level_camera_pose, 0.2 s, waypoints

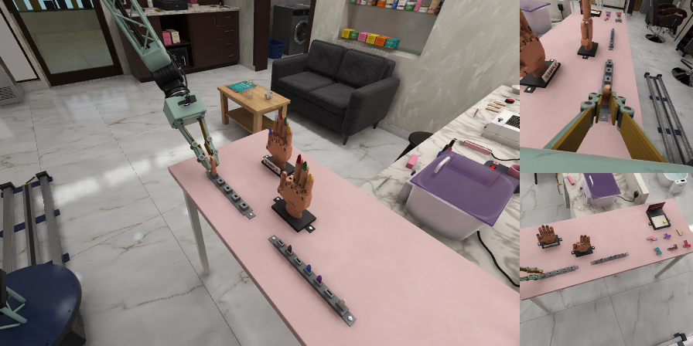R -153 512 650, 47 65 -59, -78 0 -62, 17. Camera 1395, 2 65 76, 100 -3 0
R462628413547565441422500438017

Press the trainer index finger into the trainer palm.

R463622412547566441422500438009
